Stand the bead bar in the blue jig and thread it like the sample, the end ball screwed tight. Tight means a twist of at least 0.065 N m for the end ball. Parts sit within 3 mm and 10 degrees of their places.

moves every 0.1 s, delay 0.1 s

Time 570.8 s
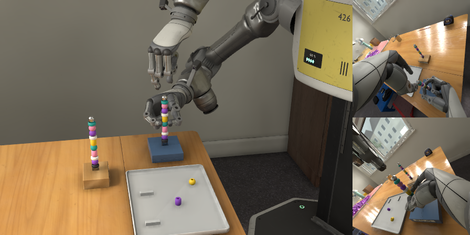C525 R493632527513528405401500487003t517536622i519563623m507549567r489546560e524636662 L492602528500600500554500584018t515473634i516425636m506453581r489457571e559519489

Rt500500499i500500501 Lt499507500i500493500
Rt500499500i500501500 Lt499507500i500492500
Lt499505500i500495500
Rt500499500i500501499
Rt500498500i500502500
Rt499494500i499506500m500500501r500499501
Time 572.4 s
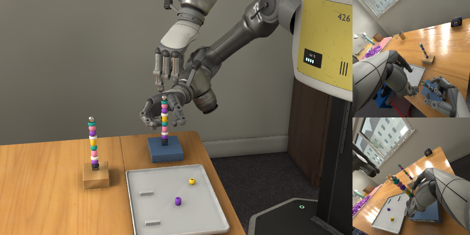C525 R493632528513528405401500487022t515524622i517577624m507547580r489544571e525635664 L496601522492600503545501589030t513481634i517417636m506453581r489457571e563516483

R481482531505500501500e487457530 L525494469504483510500
R472472522508500501500e469440522 L524494468503484510500
R466464511510500502500e459429511 L524494467503484510500
R464461504511501502500e459427502 L522494471503485509500
R466463503511501502500e467431499 L518496476503488507500
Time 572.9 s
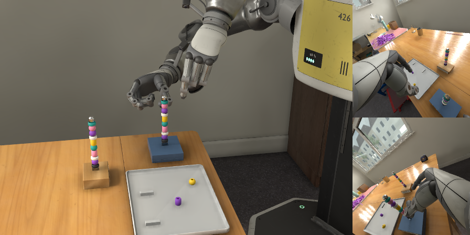C525 R479620541513539409401500486022t515524622i517577624m507547580r489544571e512604675 L509598505470595504515500599030t513481634i517417636m506453581r489457571e576510469

R473469503509500502500e477444496 L512497485502492504500
R481477502506500501500
R489486501504500501500
hold
hold
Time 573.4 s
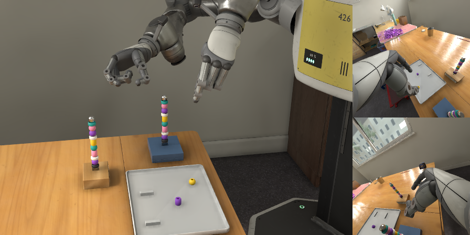C525 R469609542512549414401500486022t515524622i517577624m507547580r489544571e505586675 L512597500465594504506498600030t513481634i517417636m506453581r489457571e578509466

hold
hold
hold
hold
hold
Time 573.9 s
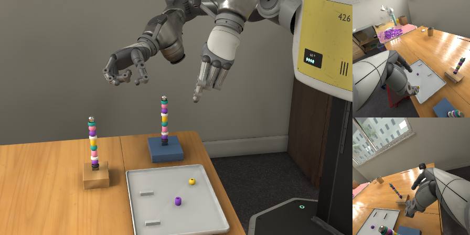C525 R468609542511550414401499486022t515524622i517577624m507547580r489544571e505586675 L512597500465594503505498600030t513481634i517417636m506453581r489457571e578509466

R501499499
hold
hold
hold
hold
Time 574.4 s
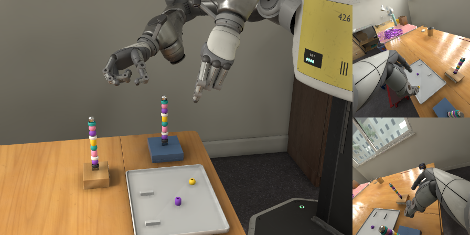C525 R468609541511550414401499486022t515524622i517577624m507547580r489544571e505586675 L512597500465594503505498600030t513481634i517417636m506453581r489457571e578509466

done
